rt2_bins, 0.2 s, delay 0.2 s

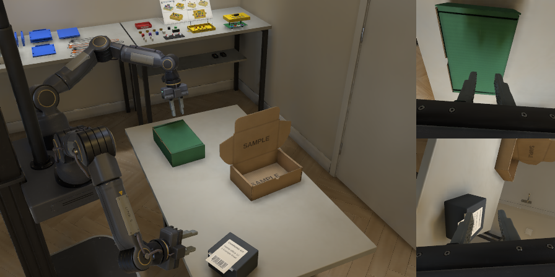R 240 -657 142, 88 21 -43, 36 29 89, 40. L 574 8 169, -4 -26 -97, 99 -13 0, 29. Base. Camera -185 -1424 1085, 45 70 -55, 84 -55 -2

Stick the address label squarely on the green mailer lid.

0 128 113 122 139 126 124 162 128 128 128 128 128 128 188 128 128 128
